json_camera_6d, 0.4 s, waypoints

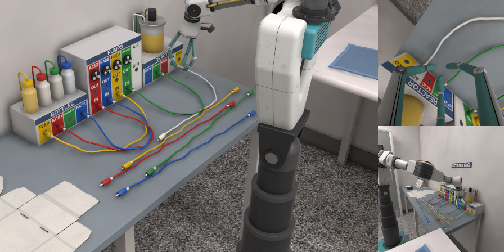R -29 -233 2060, -19 74 64, -38 55 -74, 28, tips 0 -20 199, 18 11 199, -18 10 199. Base. Camera 1795, 3 -83 -55
{"arm": {"position": [-0.029, -0.233, 2.060], "rotation": [0.903, 0.390, -0.178, -0.383, 0.548, -0.744], "gripper": 0.028, "thumb": [0.000, -0.020, 0.199], "index": [0.018, 0.011, 0.199], "middle": [-0.018, 0.010, 0.199]}, "base": [0.000, 0.000, 0.000]}

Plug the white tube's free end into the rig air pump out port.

{"arm": {"position": [-0.029, -0.174, 1.979], "rotation": [0.985, 0.050, 0.164, 0.096, 0.630, -0.771], "gripper": 0.028, "thumb": [0.000, -0.020, 0.199], "index": [0.018, 0.011, 0.200], "middle": [-0.017, 0.010, 0.199]}, "base": [0.000, 0.000, 0.000]}
